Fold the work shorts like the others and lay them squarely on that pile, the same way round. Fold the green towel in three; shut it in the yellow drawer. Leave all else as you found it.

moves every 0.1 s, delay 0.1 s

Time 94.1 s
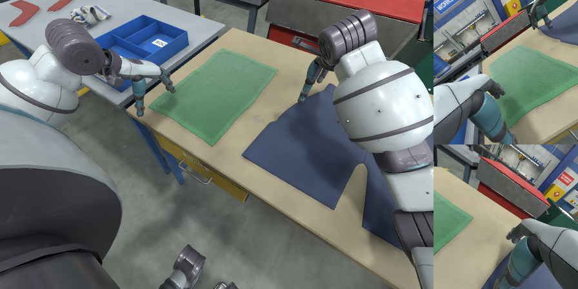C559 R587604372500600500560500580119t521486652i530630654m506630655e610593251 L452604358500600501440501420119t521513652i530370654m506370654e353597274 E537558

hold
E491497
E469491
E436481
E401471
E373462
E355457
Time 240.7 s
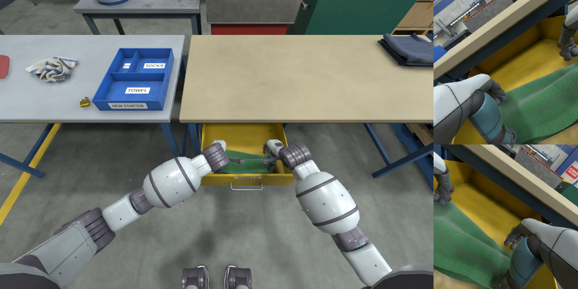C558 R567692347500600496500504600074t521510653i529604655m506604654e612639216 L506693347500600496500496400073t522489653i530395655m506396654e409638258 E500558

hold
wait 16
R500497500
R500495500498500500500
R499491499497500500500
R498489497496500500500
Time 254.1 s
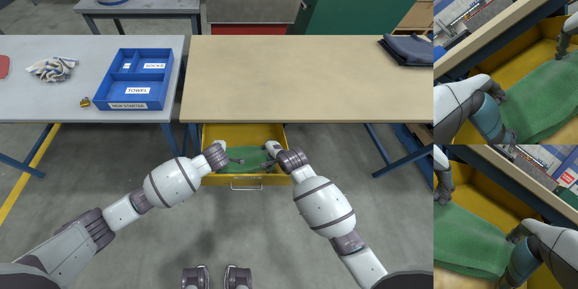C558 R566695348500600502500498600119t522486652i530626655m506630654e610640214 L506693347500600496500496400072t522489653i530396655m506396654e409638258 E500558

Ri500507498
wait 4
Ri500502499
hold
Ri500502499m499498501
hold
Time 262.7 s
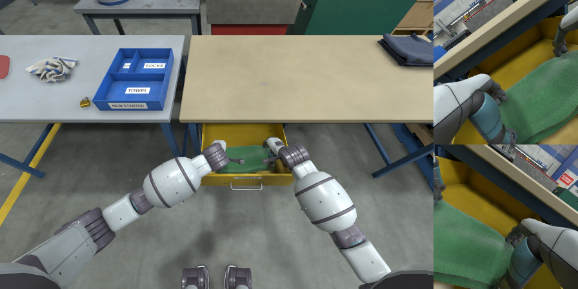C558 R569695353500600504500496600102t521497653i530619655m506619654e611640217 L506693347500600496500496400072t522489653i530396655m506396654e409638259 E500558

R500502500
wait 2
R500502499t500496500i500504500m500504500
R500502497t500492499i500508499m500509500
R500502496t500487497i501512498m500514500
R500502496t500489497i501511498m500513500
R500501497t500494498i501507497m500509499
R500500497t500500501
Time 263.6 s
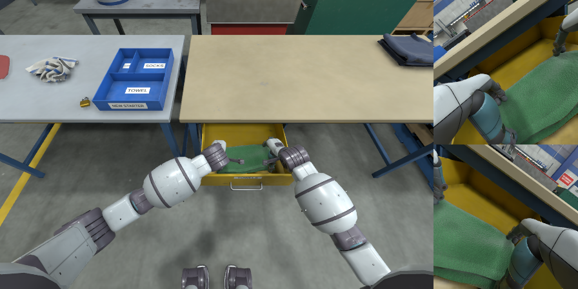C558 R569696351500600504500496600119t521484651i530633652m506634654e611640216 L506693347500600496500496400072t522489653i530396655m506396654e409638258 E500558

R500500497i500501499
R501500497m500499500
Ri500503499m500498501
Ri500503498m500497501
R500501500m500497501
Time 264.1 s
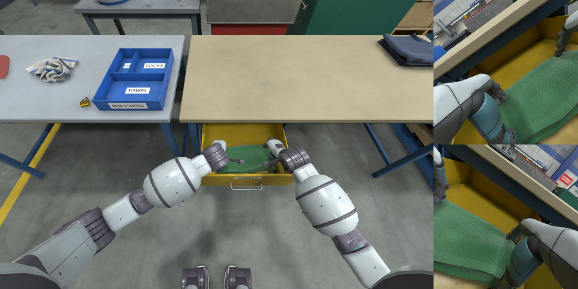C558 R569695350500600504500496600119t521485652i530631653m506635654e612639215 L506693347500600496500496400072t522489653i530396655m506396654e409638259 E500558

Rm500497501
Rm500497500
Rm500497500
Rm500497500
Ri500505498
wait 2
R500498500i500505498 L500498500
R500495500m501498500 L500495500
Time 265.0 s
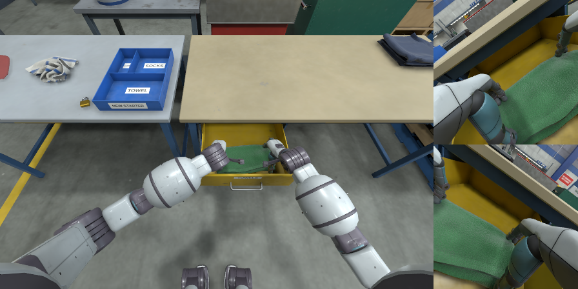C558 R569695350500600504500496600119t521486652i530629654m506630655e612639215 L506693347500600496500496400072t522489653i530396655m506396654e409638258 E500558

R500489500i500505498 L501489500
R500483499i500502499m500499500 L501484500
R500475499i500501500m500501500 L501477500501500500500e496496507
R500471499501500500500i500501500 L499473500
R499468499502500500500i500501500m500501500e509495501 L498469500502500500500
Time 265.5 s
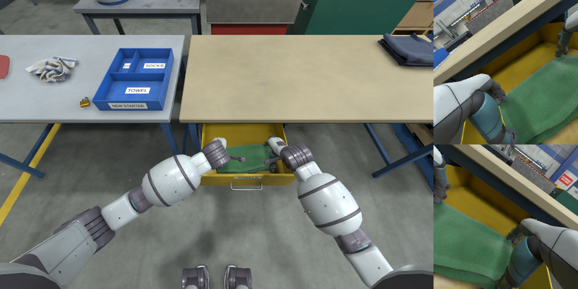C558 R569687349500600504500496600119t521486652i530629654m506629655e614638215 L506685347500600498500498400072t522489653i530396655m506396654e408637261 E500558

R498469498503500500500e509495500 L497469500502500500500
R499479498 L498479500
hold
L500500500
hold
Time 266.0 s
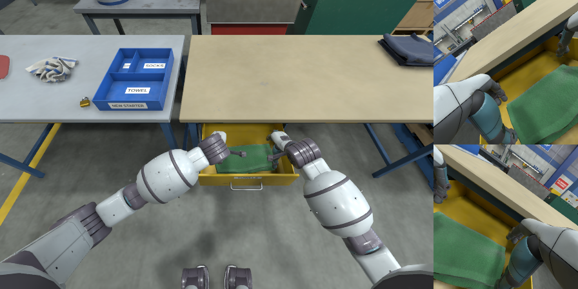C558 R568677349501600507500493600119t521486652i530629654m506630655e617637215 L506675347500600500500500400072t522489653i530396655m506396654e407636262 E500558

hold
R497488498502500500500t500504501i500494501m500497500 L497486500502500500500t500503500i500497500m500496500
R495475495504500500500t500505502i500493501m500495500 L493473500504500500500t500507500i500493500m500493500
R493469492506500500500i500493501 L490464501505500500500t500510500i500490500m500490500
R491473489506500500500t500506501i500495500m500495500 L489467501504500501500t500511500i500489500m500489500e488491506
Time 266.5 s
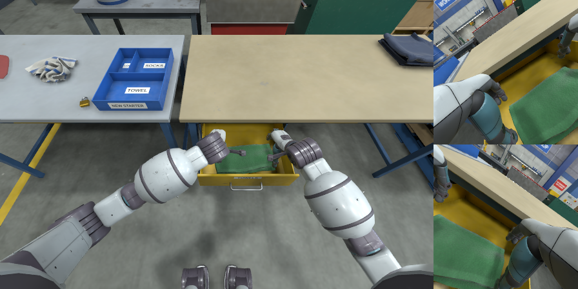C558 R567671348500599511500489599115t521489653i530623655m506626655e617636212 L504668347500600503500503400081t522493653i530391655m506391654e404635262 E500558

R489478487507500500500i500496500m500495500 L487468502504500501500t500511500i500489500m500488500e486490507
R487481484507500500500i500496500m500495500 L485469504504500500500t500512500i500492500m500488500
R484487479506500500500i500496500m500495500 L484471504503500500500t500511499i500490499m500489500
R481488476506500500500i500496500m500495500 L483470504503500500500t500508499i500492499m500491500
R479493473506500500500i500496500m500495500 L482472504i500494499m500495500
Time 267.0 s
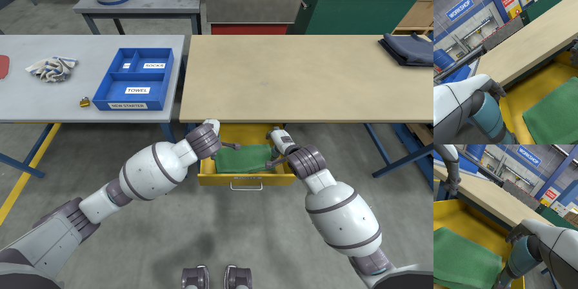C558 R561660340500597522500478597102t521495654i530616655m506619654e614637201 L497652349500600510500510400117t521511653i530374654m506373655e397630265 E500558

R478496471506500500500t500501499i500496500m499495500 L481474505502500500500e483488505
R478498470505500500500t500503499i500496500m499495500 L480477506
R479499472505500500500i500496500m500495500 L481478506502500500500
R481500476504500500500t500504500i500496500m500495500 L484482505
R484501480503500500500t500506500i500496500m500495500 L488485504
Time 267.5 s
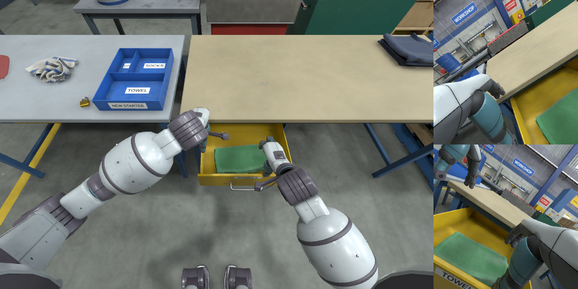C558 R550658327500595532500468595092t522498653i529610655m506611654e604638184 L487640351500599513500513401119t521513652i530370654m506370655e390625266 E500558

R490501486502500500500t500506500i500496500m500495500 L492491503
R495501492t500505500i500496500m500495500 L495495502501500501500
R498500497t500505500i500496500m500495500
R499500499500500500500t500505500i500496500m500495500 L500499500
Rt500505500i500496500m500495500
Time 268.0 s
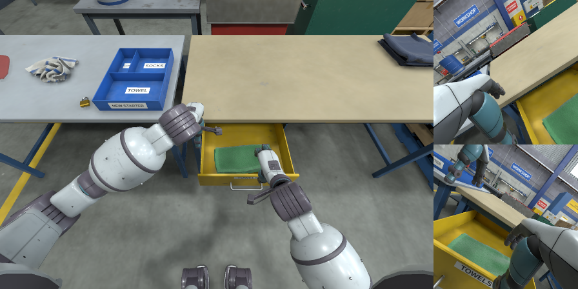C558 R546658322500594534500466594077t522506653i529604655m506604655e601638179 L484636353500599514500514401119t521513652i530370654m506370655e388623267 E500558

Rt500505500i500495500m500495500
Rt500505500i500495500m500495500
Rt500505500i500495500m500495500
Rt500505500i500495500m500495500
Rt500505500i500495500m500495500
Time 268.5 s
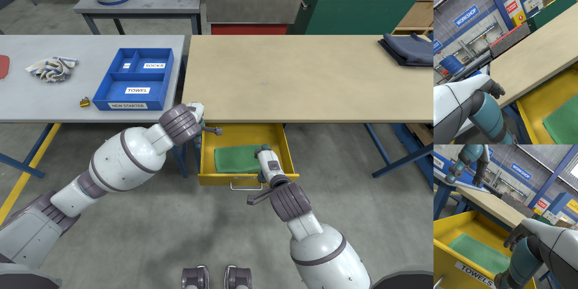C558 R546659322500594534500466594063t522513653i529597655m506596655e601638179 L484636353500599514500514401119t521513652i530370654m506370655e388623267 E500558

Rt500505500i500494500m500495500
Rt500505500i501494500m500495500
Rt500505500i501494500m500495500
Rt500505500i500494500m500495500
Rt500505500i500494500m500495500
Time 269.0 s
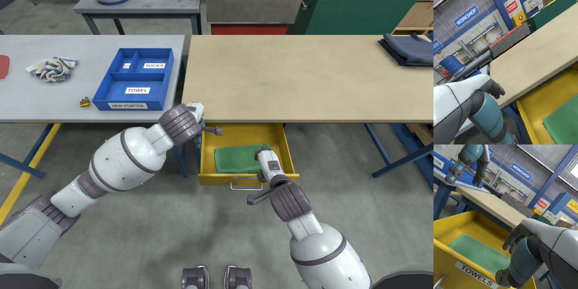C558 R546659322500594534500466594047t522521653i530588655m506588655e601638179 L484636353500599514500514401119t521513652i530370654m506370655e388623267 E500558

Rt500505500i500494500m500495500
Rt500505500i500494500m500495500
Rt500505500i500494500m500495500
Rt500505500i500494500m500495500
Rt500505500i500494500m500495500
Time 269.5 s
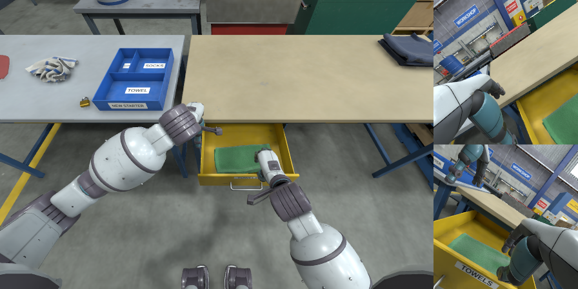C558 R546659322500594534500466594032t522528653i530579655m506581655e601638179 L484636353500599514500514401119t521513652i530370654m506370655e388623267 E500558

Rt500505500i500494500m500495500
Rt499505500i500494500m500495500
Rt499505500i500494500m500495500
Rt500505500i500494500m500495500
Rt500506500i500493500m500495500
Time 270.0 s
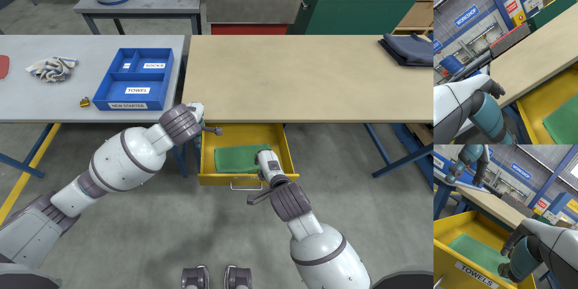C558 R546659322500594534500466594016t521535653i530570655m506573655e601638179 L484636353500599514500514401119t521513652i530370654m506370655e388623267 E500558

Rt500506500m500495500
Rt500506500i500497499m500495500
Rt500506500m500495500
Rt500506500
Rt500506500
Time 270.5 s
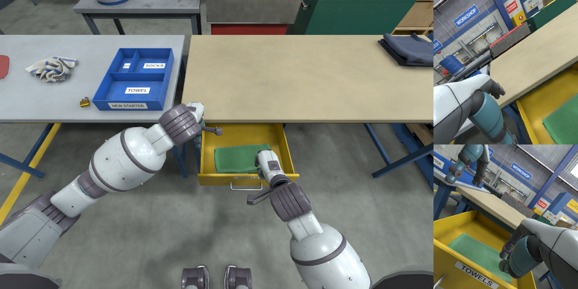C558 R546659322500594534500466594001t522544653i530564654m506566655e601638179 L484636353500599514500514401119t521513652i530370654m506370655e388623267 E500558

Rt500506500
Rt500506500
Rt500506498i500495499m500498499
Rt501515494i499489496m500495497
Rt501509496i499492497m500497498
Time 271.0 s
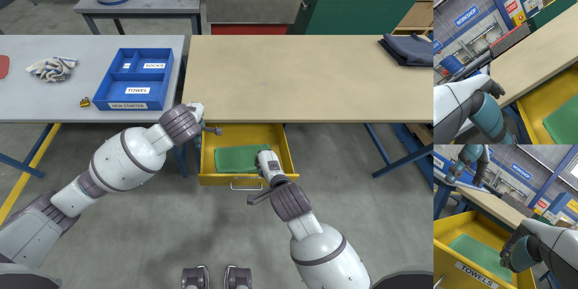C558 R546659322500594534500466594000t521550653i530565655m506564654e601638179 L484636353500599514500514401119t521513652i530370654m506370655e388623267 E500558

R499501497501500500500t501507498i499495498m500499500
R497501493502500500500t501501500i500499500m500501501e499497491
R494502486503500500500
R491502481504500500500
R489505477505500500500i500498499
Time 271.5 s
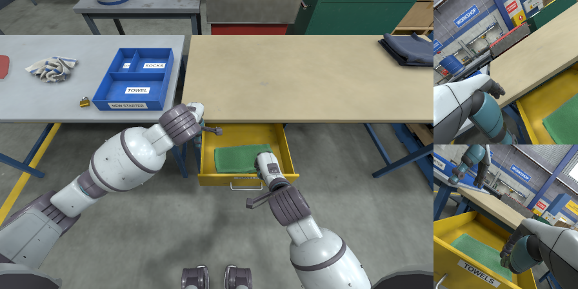C558 R544659318500593537500463593000t521550653i530565655m506563654e599636172 L484636352500599514500514401119t521513652i530370654m506370655e388623266 E500558

R488507476505500500500
R489512477505500500500
R489516479505500500500
R491521483504500500500
R492525487504500500500e477492475
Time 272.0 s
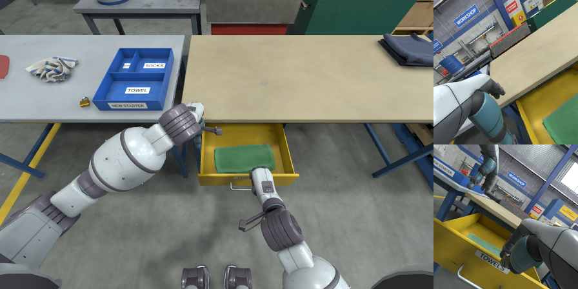C558 R539664307500590545500455590000t521550653i530565655m506563654e588632154 L484636352500599514500514401119t521513652i530370654m506370655e388623267 E500558

R494527492504500500500e478495482
R495528497503500500500
R497526503502500500500
R498521508502500500500
R499515508
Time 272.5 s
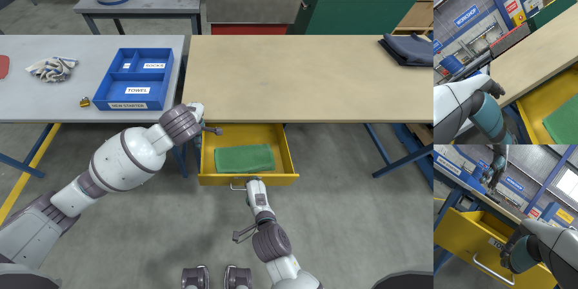C558 R536677306501587549500451587000t521550653i530565655m506563654e578632150 L484636353500599514500514401119t521513652i530370654m506370655e388623267 E500558

R500509506
hold
hold
hold
hold
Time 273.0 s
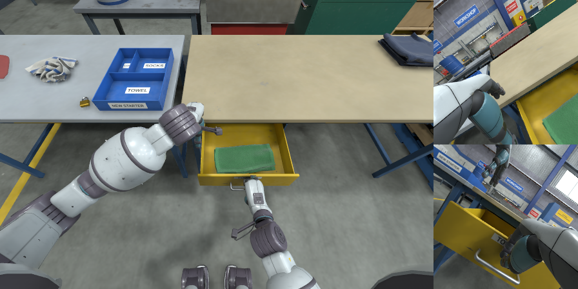C558 R536680308501587550500450587000t521550653i530565655m506563654e576633151 L484636352500599514500514401119t521513652i530370654m506370655e388623267 E500558

hold
R500500501
R500500502
R500500505501500500500
R500500508
R500500511
R499501514m500503501
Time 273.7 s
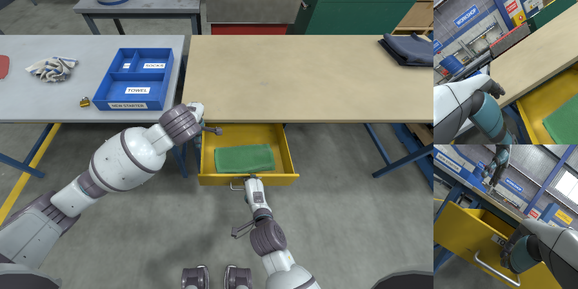C558 R536680310501586551500449586000t521549653i530565655m506559653e575634152 L484636353500599514500514401119t521513652i530370654m506370655e388623267 E500558

R500502520500500500500
R500502523500500501500t500503499
R499502526500499501500i500498499
R499502526500499500500e511512528
R499502527500499500500i500498499e511512529
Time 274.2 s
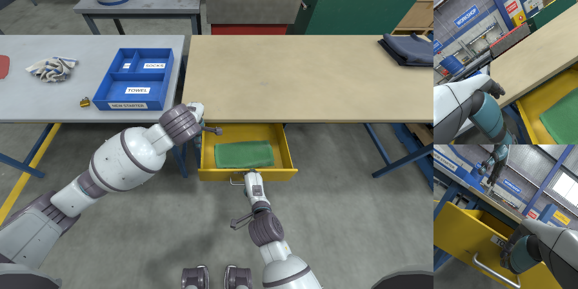C558 R536680318501585553501447585000t521549653i530564654m506558652e575638160 L484636353500599515500515401119t521513652i530370654m506370655e388623267 E500558

R499501528500499500500e509512529
R499501529500499500500e509512529
R499501528500499500500e509511529
R499501528500499500500e508510529
R499501528500499500500e508510529
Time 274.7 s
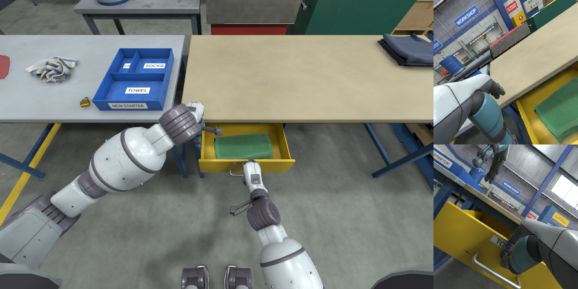C558 R536680330501583555501445583000t521549653i530564654m506558652e575643171 L484636353500599514500514401119t521513652i530370654m506370655e388623267 E500558

R499501528500499500500e507509529
R499501528500499500500e507509529
R499501528500499500500e507508529
R499501528500499500500e507508529
R499501528500499500500e507507530
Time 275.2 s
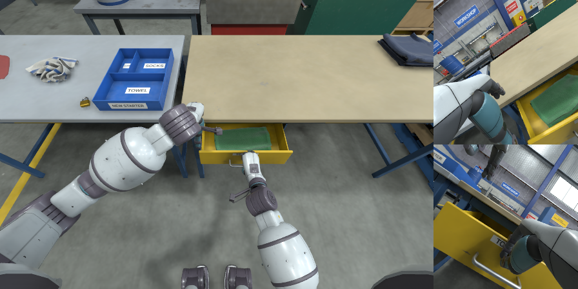C558 R536680342501582557501443582000t521549653i530564654m506558652e575647182 L484636353500599514500514401119t521513652i530370654m506370655e388624267 E500558

R499501529500499500500e513506532
R499501529500499500500e520504534
R499501529500499500500e518503534
R499500528500499500500e511503531
R499500528500499500500e505504529
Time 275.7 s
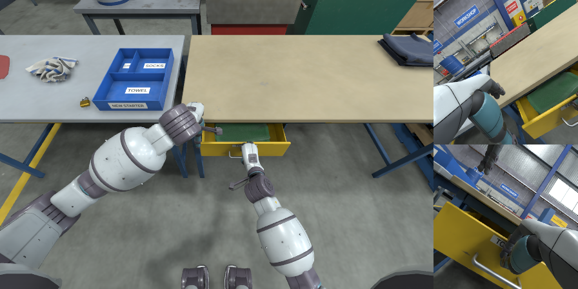C558 R536681354500580559501441580000t521549653i530564654m506557652e577650194 L484636353500599515500515401119t521513652i530370654m506370655e388623267 E500558

R499500527e504504528
R499500527500499499500e504503528
R499500526t501503499e504502526
R499500525501499500500e503502525
R499500522
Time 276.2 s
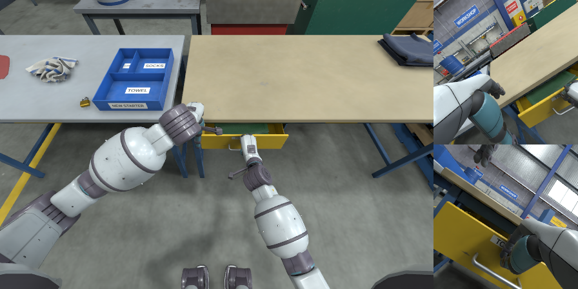C558 R536681365501579561501439579000t521548653i530564654m506557652e576651204 L484636353500599515500515401119t521513652i530370654m506370655e388624267 E500558

R499500520m499507503
R499500517
R499500514m499507503
R499500511
R499500508500499500500
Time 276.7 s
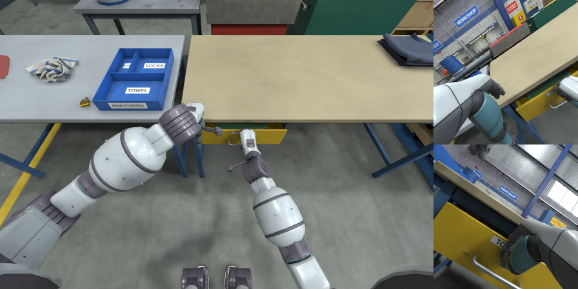C558 R536680372500579562501438579000t522548653i530564654m506557651e576652210 L484636353500599514500514401119t521513652i530370654m506370655e388623267 E500558

hold
hold
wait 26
R500500505
R500500507
R500500509
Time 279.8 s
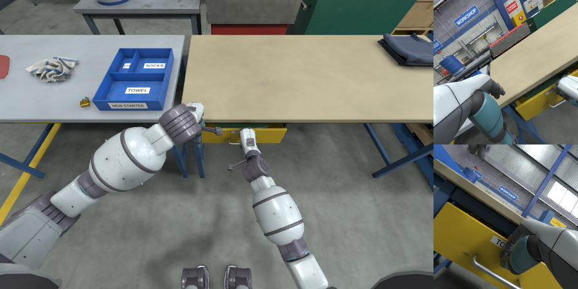C558 R536680373500578562501438578000t522548653i530564654m506556651e575652210 L484636353500599514500514401119t521513652i530370654m506370655e388624267 E500558

R500500511
R499500511
R499500511
R499500511
R500500511
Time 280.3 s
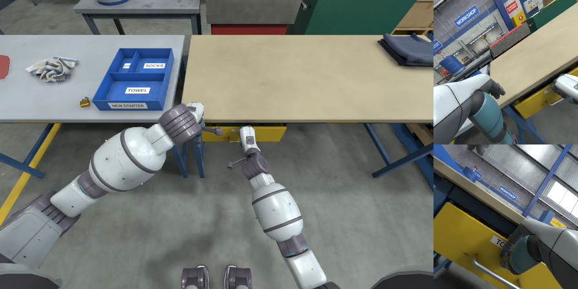C558 R536680376500578562501438578000t522548653i530564654m506556651e575652213 L484636353500599514500514401119t521513652i530370654m506370655e388624267 E500558

R500500510
R500500508
hold
R499501507
hold
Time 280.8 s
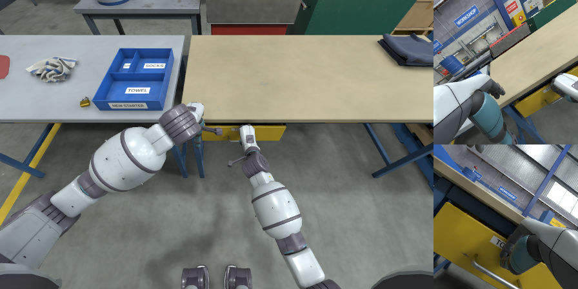C558 R536680377500578563501437578000t522548653i530564654m506554650e574652214 L484636353500599515500515401119t521513652i530370654m506370655e388624267 E500558

Ri500498500
hold
hold
hold
hold
Rm499510504
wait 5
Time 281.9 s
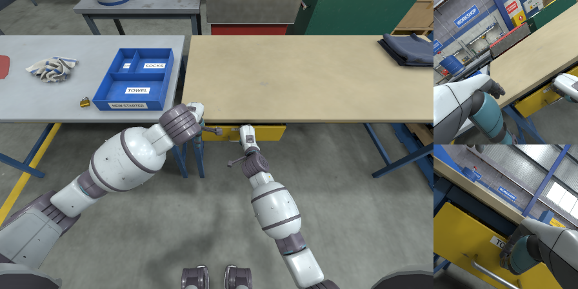C558 R536680377501577563501437577000t522547653i530563655m506554650e573652214 L484636353500599515500515401119t521513652i530370654m506370655e388624267 E500558

Rt500503498
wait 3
R500501506t501504499
R500500505
R499500502
R499499499497499500500
R499497495
R499496492
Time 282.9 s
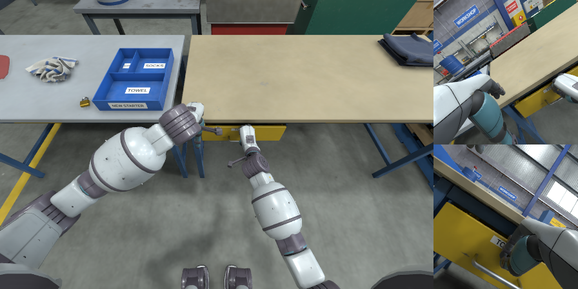C558 R536680376500579562501438579000t522548652i530563655m506558651e575652213 L484636353500599514500514401119t521513652i530370654m506370655e388623267 E500558

R500497493
hold
R500500500
hold
Rm500499500
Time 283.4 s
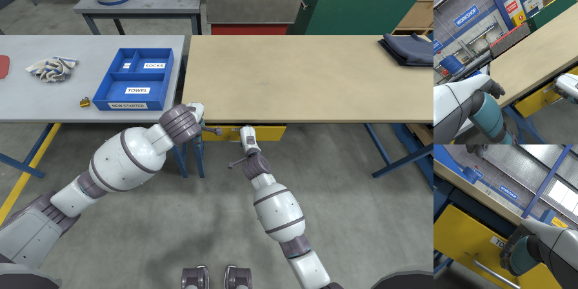C558 R536679374500579561500439579000t522548652i530563655m505564654e577652212 L484636352500599514500514401119t521513652i530370654m506370655e388623267 E500558

hold
hold
R500497493499500500500
R500495487498500500500t500493502i500508502m500509503e511497492
R501493482498500499500t500469504i501533505m500532505e513496488
R502492482498500499500t500445501i502553502m500556502e513496488
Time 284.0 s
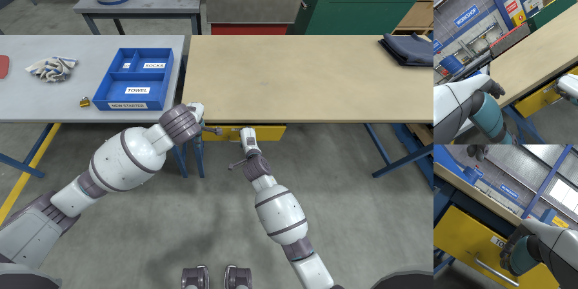C558 R536678369500580560500440580013t522540654i530573657m505574657e580651209 L484636353500599514500514401119t521513652i530370654m506370655e388623267 E500558

R503492481497500500500t501449498i499554497m501555498e515496488
R504490482496500500500t501465495i499536494e517496491
R505487484496500500500t500484496i499518495m501518496e519495494
R506485485496500500500m500513497e521494497
R507484486495500500500m500511497
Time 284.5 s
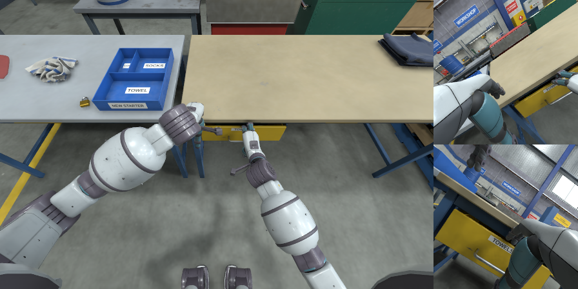C558 R538673360500584555500445584119t522487652i530629653m506627655e588648204 L484636353500599514500514401119t521513652i530370654m506370655e388623267 E500558

R509484487494500500500m500509497
R510483489494500500500m500501499
R510483489494500500500m500497501
R511481491494500500500m500496501
R512481491493500500500m500497501
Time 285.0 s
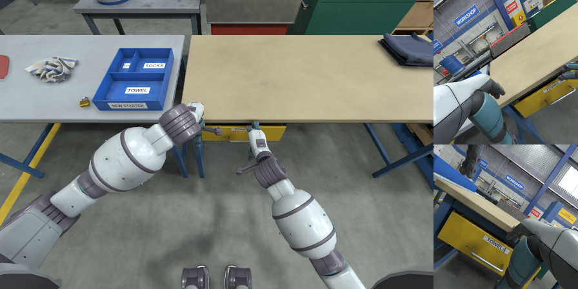C558 R543665353500589546500454589119t522485651i530630653m506632654e599645205 L484636352500599514500514401119t521513652i530370654m506370655e388623266 E500558

R513481493493500500500
R513482493493500500500
R513481494494500500500t500501500e522490512
R514481495494500500500
R514482496494500500500
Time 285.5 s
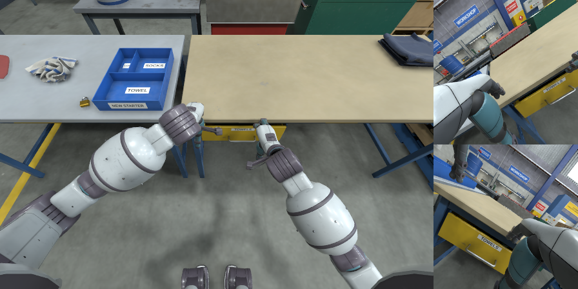C558 R549655349500593536500464593119t522486651i530630653m506631654e611640210 L484636352500599514500514401119t521513652i530370654m506370655e388623266 E500558

R514483496494500500500
R514482497494500500500
R514482497494500500500
R514483498494500500500
R514484498495500500500
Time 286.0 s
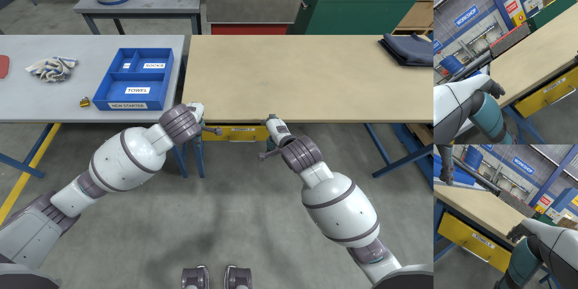C558 R556647347500596526500474596119t522486651i530630653m506631654e619635216 L484636352500599514500514401119t521513652i530370654m506370655e388623266 E500558

R514485499495500500500
R512487499495500500500
R511488499496500500500
R509489499497500500500
R507492499
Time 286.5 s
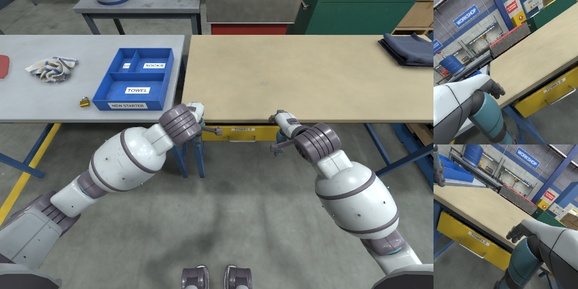C558 R562640346500598519500481598119t522486651i530630653m506631654e625631220 L484636352500599514500514401119t521513652i530370654m506370655e388623266 E500558

R506493500498500500500
hold
R502498500
hold
hold
hold
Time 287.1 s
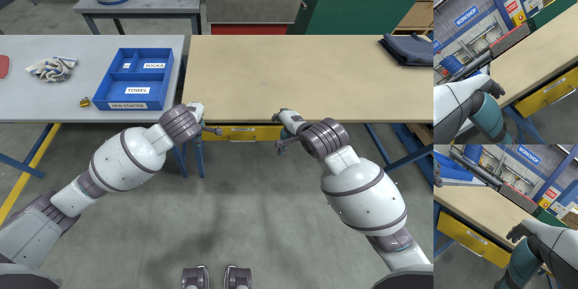C558 R564639346500598518500482598119t522486651i530630653m506631654e626630221 L484636352500599514500514401119t521513652i530370654m506370655e388623267 E500558

hold
R500500501
hold
hold
hold
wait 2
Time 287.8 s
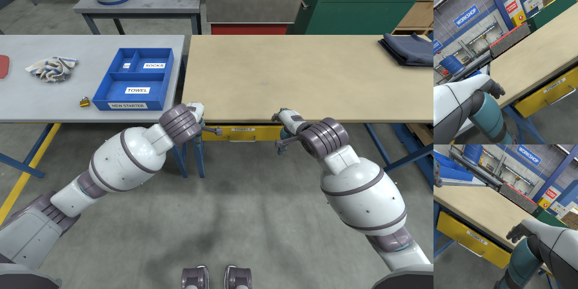C558 R564639346500598518500482598119t522486651i530630653m506631654e626630221 L484636352500599514500514401119t521513652i530370654m506370655e388623267 E500558

hold
hold
hold
hold
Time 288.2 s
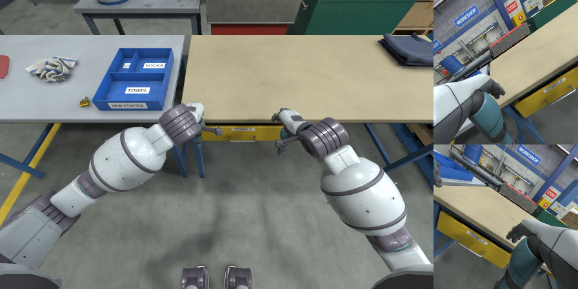C558 R564639346500598518500482598119t522486651i530630653m506631654e626630221 L484636352500599514500514401119t521513652i530370654m506370655e388623267 E500558

hold
hold
hold
hold
hold
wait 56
done
